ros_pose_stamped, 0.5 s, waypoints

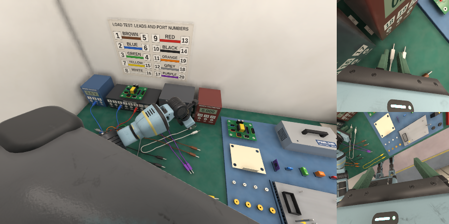R 377 -210 493, 0 0 -100, 0 -100 0, 110. L 570 124 37, 39 -31 -87, -65 -76 -2, 24. Base. Head 28 47. Camera 116 37 617, 60 31 -73, 46 -89 0
right_pose: {position: {x: 0.3775, y: -0.2104, z: 0.4935}, orientation: {x: 1.000, y: 0.001, z: 0.001, w: 0.001}}
right_gripper: {position: 0.1100}
left_pose: {position: {x: 0.5701, y: 0.1242, z: 0.0368}, orientation: {x: 0.906, y: -0.335, z: 0.245, w: 0.081}}
left_gripper: {position: 0.0237}
base: {forward: 0.0000, left: 0.0000, turn_left: 0.000}
head: {pan: 0.480, tilt: 0.822}

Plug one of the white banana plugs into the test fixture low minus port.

right_pose: {position: {x: 0.3774, y: -0.2103, z: 0.4935}, orientation: {x: 1.000, y: 0.000, z: 0.000, w: 0.000}}
left_pose: {position: {x: 0.5708, y: 0.1223, z: 0.0112}, orientation: {x: 0.906, y: -0.336, z: 0.246, w: 0.081}}
base: {forward: -0.0003, left: 0.0003, turn_left: 0.000}
